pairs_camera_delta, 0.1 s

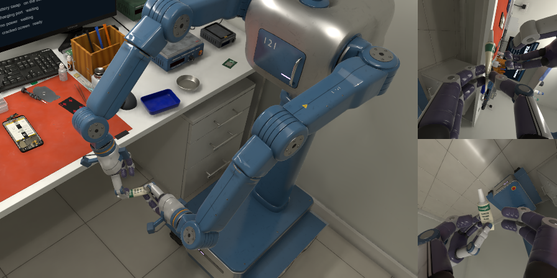R -224 127 1162, 26 69 68, -7 -69 72, 44, tips 0 -31 129, 12 30 130, -12 30 130. L -170 147 1177, -63 -37 68, -20 -77 -61, 2, tips 0 10 145, 12 -10 147, -12 -8 146. Camera 1804, 12 -69 -71

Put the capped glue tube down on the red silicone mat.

R: position x=-5 y=+20 z=+9 rotation rx=-1.1 ry=-4.5 rz=-3.1 grip=+1 thumb thumb_x=+0 thumb_y=+0 thumb_z=+0 index index_x=+0 index_y=+1 index_z=+0 middle middle_x=+0 middle_y=-1 middle_z=+0 | L: position x=-10 y=+3 z=-5 rotation rx=+2.5 ry=+3.2 rz=-2.6 grip=-2 thumb thumb_x=+0 thumb_y=-14 thumb_z=-6 index index_x=+0 index_y=+14 index_z=-6 middle middle_x=+0 middle_y=+11 middle_z=-6
